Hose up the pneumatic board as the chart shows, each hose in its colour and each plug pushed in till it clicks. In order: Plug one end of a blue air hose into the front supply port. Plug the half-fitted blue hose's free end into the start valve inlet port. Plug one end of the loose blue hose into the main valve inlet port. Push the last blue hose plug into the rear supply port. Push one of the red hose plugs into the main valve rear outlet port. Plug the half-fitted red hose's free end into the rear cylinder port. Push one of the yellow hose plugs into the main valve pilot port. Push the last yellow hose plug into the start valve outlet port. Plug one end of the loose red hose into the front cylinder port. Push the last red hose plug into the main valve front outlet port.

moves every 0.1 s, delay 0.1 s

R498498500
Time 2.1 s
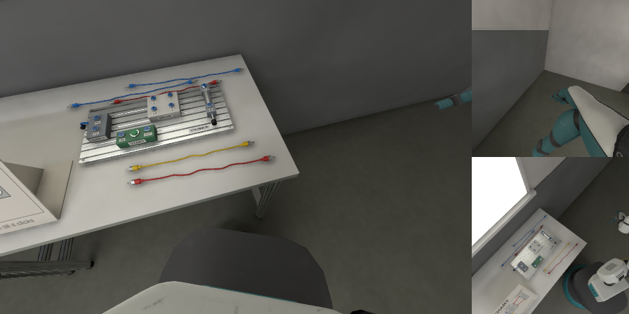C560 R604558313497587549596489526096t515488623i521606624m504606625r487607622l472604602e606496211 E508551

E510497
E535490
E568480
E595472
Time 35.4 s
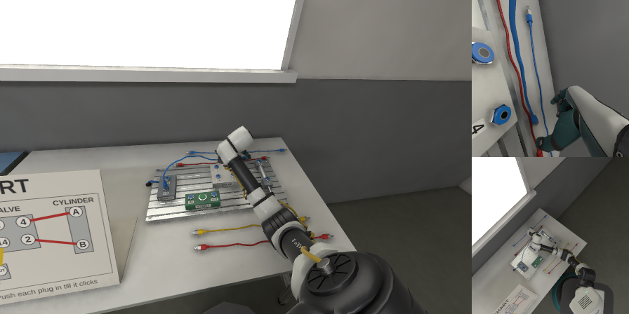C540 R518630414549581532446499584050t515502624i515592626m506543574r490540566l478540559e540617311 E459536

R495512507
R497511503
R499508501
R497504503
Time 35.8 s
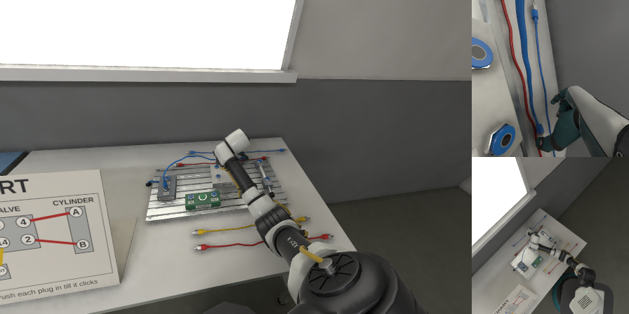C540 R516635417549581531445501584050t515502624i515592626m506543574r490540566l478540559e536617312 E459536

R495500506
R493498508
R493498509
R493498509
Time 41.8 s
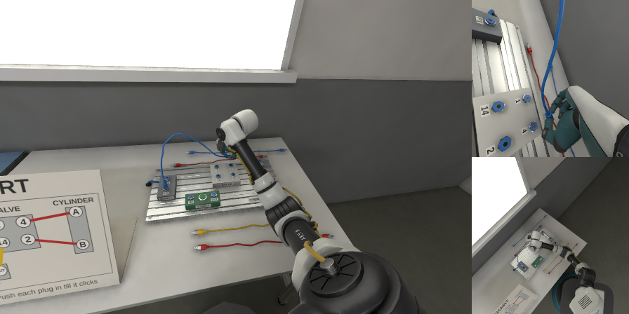C540 R501624393520598502425514565003t518533607i518559609m506544563r491541556l478541551e544611317 E459536

R483490471483493511500
R482490470483493511500
R482491470484494511500
R482492470483494511500
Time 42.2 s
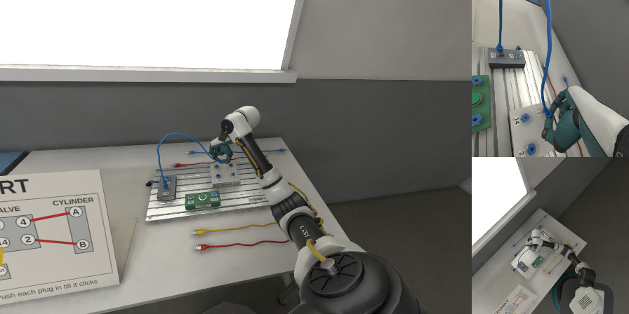C540 R493621381507598481417516554004t518533607i518559609m506545563r490542556l478541551e547608319 E459536

R483493471483494511500
R483493471483494511500
R482493471483494511500
R482494471483494511500
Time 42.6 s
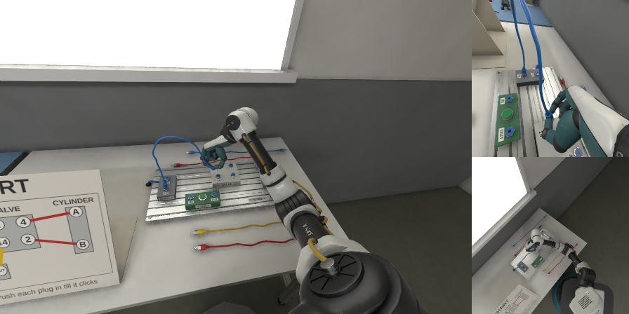C540 R486618369495591460411514543004t518533607i518559609m506545563r490542556l478541551e550606319 E459536

R482495471484494511500
R483496471484494510500
R483497472486494510500
R484498473487495509500
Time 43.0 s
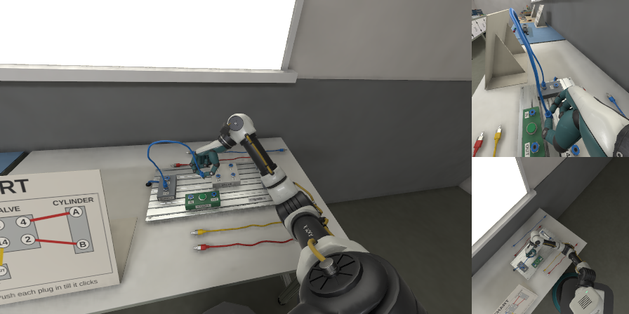C540 R479617359488581442406510534004t518533607i518559609m506545563r490542556l478541551e550607319 E459536

R485499475488496508500
R487501478490496507500
R489504482492497506500
R493508487493497504500
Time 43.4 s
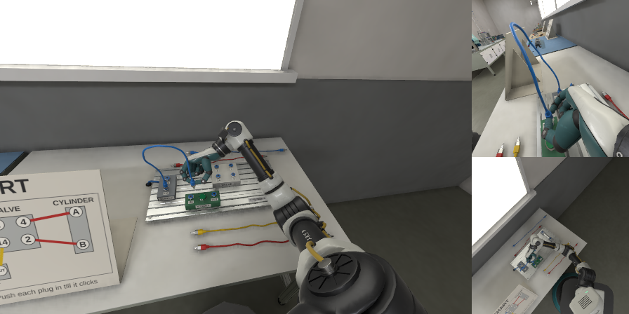C540 R472616347483566427403503525004t518533607i518559609m506545563r490542556l478541551e549611316 E459536

R497511493494498503500
R499510497
R499505499499500501500
R500501499
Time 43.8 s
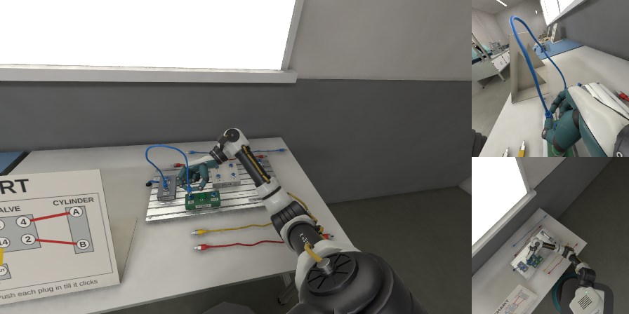C540 R470620344482559421402500522004t518533607i518559609m506545563r490542556l478541551e547613314 E459536

hold
hold
hold
hold
